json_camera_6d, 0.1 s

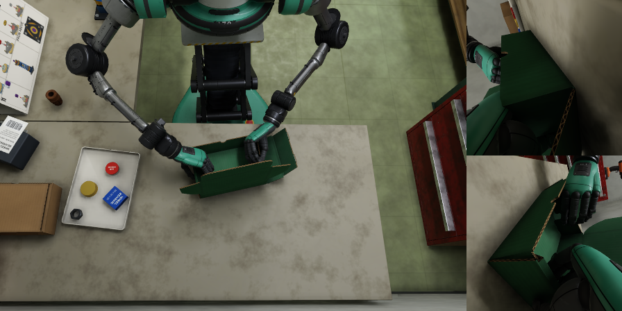R -114 64 1115, 8 76 64, 98 -18 9, 22, tips 14 30 123, 20 68 125, 4 66 125, -12 62 121, -28 66 110. L 84 28 1124, 13 99 6, 99 -14 9, 0, tips 16 -41 124, 24 -53 126, 4 -52 126, -13 -46 120, -27 -49 109. Base. Camera 1111, 3 -34 -94
{"right": {"position": [-0.114, 0.064, 1.115], "rotation": [-0.183, -0.621, 0.762, 0.980, -0.179, 0.089], "gripper": 0.022, "thumb": [0.014, 0.030, 0.123], "index": [0.020, 0.068, 0.125], "middle": [0.004, 0.066, 0.125], "ring": [-0.012, 0.062, 0.121], "little": [-0.028, 0.066, 0.110]}, "left": {"position": [0.084, 0.028, 1.124], "rotation": [-0.093, -0.052, 0.994, 0.987, -0.137, 0.085], "gripper": 0.000, "thumb": [0.016, -0.041, 0.124], "index": [0.024, -0.053, 0.126], "middle": [0.004, -0.052, 0.126], "ring": [-0.013, -0.046, 0.120], "little": [-0.027, -0.049, 0.109]}, "base": [0.000, 0.000, 0.000]}

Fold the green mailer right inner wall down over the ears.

{"right": {"position": [-0.115, 0.068, 1.120], "rotation": [-0.195, -0.604, 0.773, 0.978, -0.176, 0.109], "gripper": 0.005, "thumb": [0.020, 0.060, 0.110], "index": [0.020, 0.054, 0.121], "middle": [0.004, 0.060, 0.123], "ring": [-0.012, 0.062, 0.121], "little": [-0.028, 0.066, 0.110]}, "left": {"position": [0.086, 0.034, 1.140], "rotation": [-0.092, -0.080, 0.993, 0.988, -0.135, 0.081], "gripper": 0.000, "thumb": [0.019, -0.074, 0.106], "index": [0.019, -0.034, 0.117], "middle": [0.005, -0.043, 0.120], "ring": [-0.013, -0.047, 0.122], "little": [-0.027, -0.049, 0.109]}, "base": [0.000, 0.000, 0.000]}
